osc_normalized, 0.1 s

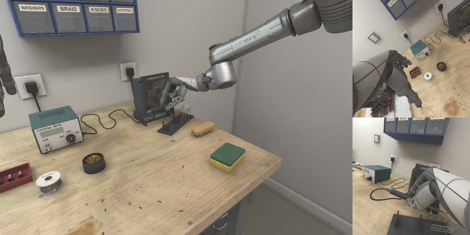R 828 -242 101, 29 55 -79, 88 16 44, 5, tips 15 31 134, 18 57 136, 7 48 68, -11 47 60. L 657 173 265, 0 0 -100, -100 0 0, 104, tips 9 10 133, 25 -112 135, 6 -113 135, -11 -113 131. Camera 255 137 359, 73 -55 -42, -61 -79 -2

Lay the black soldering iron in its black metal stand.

[-0.011, -0.032, -0.022, 0.005, -0.005, 0.123, 1.00, 0.000, 0.000, 0.000, 0.000, 0.000, 0.000, 0.000, 0.000, 0.000, 0.000, 0.000, 0.000, 0.000, 0.000, 0.000, 0.000, 0.000, 0.000, -1.00, 0.000, 0.000, 0.000, 0.000, 0.000, 0.000, 0.000, 0.000, 0.000, 0.000, 0.000, 0.000]
